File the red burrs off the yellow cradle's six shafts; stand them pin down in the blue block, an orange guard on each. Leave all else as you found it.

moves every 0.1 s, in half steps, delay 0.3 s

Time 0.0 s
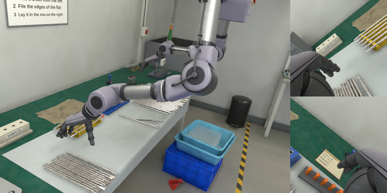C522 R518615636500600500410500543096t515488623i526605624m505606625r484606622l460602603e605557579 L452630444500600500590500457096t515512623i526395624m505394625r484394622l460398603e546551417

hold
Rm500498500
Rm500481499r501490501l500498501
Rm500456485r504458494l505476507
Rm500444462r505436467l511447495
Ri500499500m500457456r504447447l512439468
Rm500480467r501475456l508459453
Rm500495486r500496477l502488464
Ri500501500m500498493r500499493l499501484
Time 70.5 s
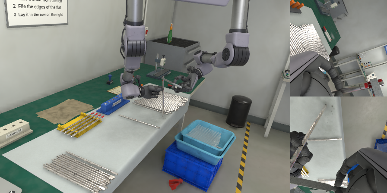C522 R548602548410489459503595469000t515536609i521554610m505545562r488543556l472540551e602545502 L540617569599489498494468405000t516462608i521446610m505455562r488457556l472460550e493548504

R478504541 Lt502485494
R464502554
R469502547
R494500509
R521498471
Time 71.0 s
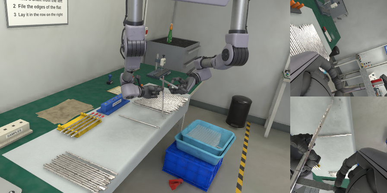C522 R544603553408478467491593464000t515536609i521554610m505545562r488543556l472540551e603546506 L540617570599489498494468405000t516462609i521446610m505455562r488457556l472460550e493548504

R538500446
R533498453
R506498489
R483502527
R466502553
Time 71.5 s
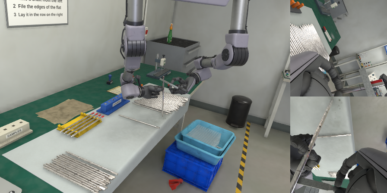C522 R546603550408479467492593464000t515536609i521554610m505545562r488543556l472540551e603546506 L540617569599489498494468405000t516462609i521446610m505455562r488457556l472460550e493548504

R469502547
R494500511
R522500469
R538500446
R532498449
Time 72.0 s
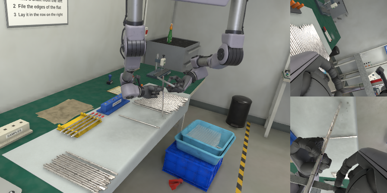C522 R541603558408478467491593464000t515536609i521554610m505545562r488543556l472540551e600547511 L540617570599489498494468405000t516462609i521446610m505455562r488457556l472460550e493548504

R502496476
R473496501
R464484520506500491500
R473470524514500480500
R482462523517502475500
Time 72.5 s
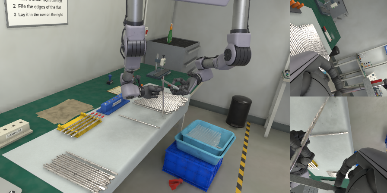C522 R545603548408479467492593464000t515536609i521554610m505545562r488543556l472540551e604545503 L540617569599489498494468405000t516462609i521446610m505455562r488457556l472460550e493548504

R484464523517502475500
R489478514509502483500
R495490505
R500500498500500500500
hold
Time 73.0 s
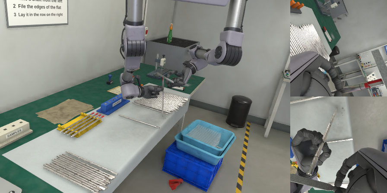C522 R539596555406499467508596475000t515536609i521554610m505545562r488543556l472540551e593545499 L540617569599489498494468405000t516462609i521446610m505455562r488457556l472460550e493548504

hold
R504516503490496510500
R507532507482494519500
R512540510478492522500
R512538510480492521500
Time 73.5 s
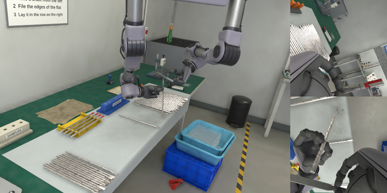C522 R538596555406500467508596475000t515536609i521554610m505545562r488543556l472540551e591544498 L540617569599489498494468405000t516462609i521446610m505455562r488457556l472460550e493548504

R508526514488496512500
R507510516495500503500
R516500491
R531498463
R540500446 Lt502486494i499518483
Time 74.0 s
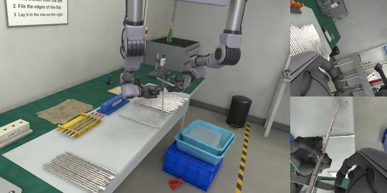C522 R541603558409479463495592461000t515536609i521554610m505545562r488543556l472540551e598548513 L540617569599489498494468405000t516462609i521446610m505455562r488457556l472460550e493548503

R537500454
R508500491
R481500529
R462500552
R467502545
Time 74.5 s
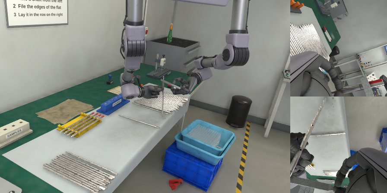C522 R548603549409480463496592460000t515536609i521554610m505545562r488543556l472540551e604546506 L540617569599489498494468405000t515462608i521446610m505455562r488457556l472460550e493548504

R492502509
R521500471
R540498448
R535498453
R508500489
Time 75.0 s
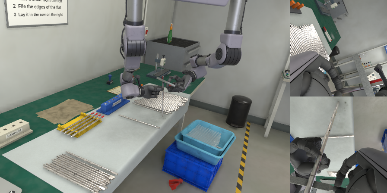C522 R542603556409479463495592460000t515536609i521554610m505545562r488543556l472540551e599548513 L540617570599489498494468405000t515462608i521447610m505455562r488457556l472460550e493548504

R481502527
R464502552
R467502545
R494500509
R521498471
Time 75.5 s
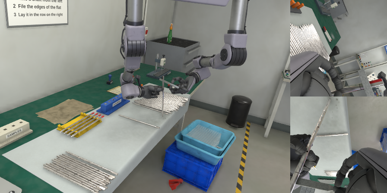C522 R545603553409479463495592460000t515536609i521554610m505545562r488543556l472540551e602547508 L540617570599489498494468405000t515462608i521446610m505455562r488457556l472460550e493548504

R540500448
R535498451
R508498479
R479496504502500498500
R468484521508500491500 Lt502487495
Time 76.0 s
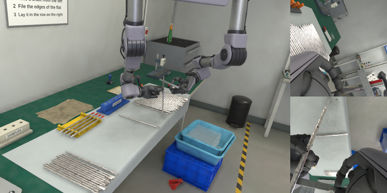C522 R547603551409480463496592460000t515536609i521554610m505545562r488543556l472540551e602547508 L540617569599489498494468405000t515462608i521447610m505455562r488457556l472460550e493548504

R474470522513500482500
R480464521517500475500
R480464521516500477500t507518488
R485476514511500486500
hold
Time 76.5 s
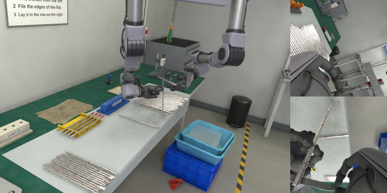C522 R542600553408491462504594467000t515536609i521554610m505545562r488543556l472540551e598546504 L540617569599489498494468405000t515462608i521447610m505455562r488457556l472460550e493548504

hold
hold
R501500492503506509500 L504506491500488500500
R505502483503512517500 L506506487502476502500
R509504473502516521500 L512506480504470503500
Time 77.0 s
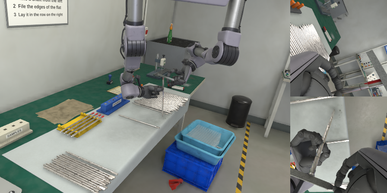C522 R540596555407501462513595473000t516536609i521554610m505545562r488543556l472540551e590545501 L540617569599489498494468405000t515462608i521447610m505455562r488457556l472460550e493548504

R506504477504516523500 L511506482504468503500
R504502478504516523500 L509506485504468501500
R504504478504516523500 L509506483502468500500
R504504478504516521500 L509506483504470501500
R504504480505514519500 L509506485504470503500
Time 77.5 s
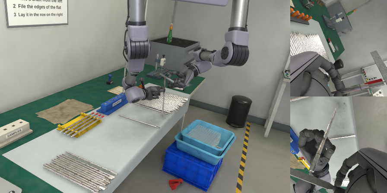C522 R540596551405487472494597475000t516536609i521554610m505545562r488543556l472540551e598543495 L542617568598490519515471405000t515463608i521447610m505455562r488457556l472460550e497548494

R502502486504510513500 L506506491502480502500
hold
hold
hold
R504518503502498500500
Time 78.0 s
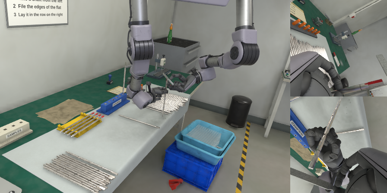C522 R541596547405473482477595480000t516536609i521554610m505545562r488543556l472540551e606541490 L544617566591490539536474410000t515463608i521447610m505455562r488457556l472460550e501547488

R507536505504496501500
R511544508504496499500
R511542508504498499500t505518488
R510526512
R510510514502500498500
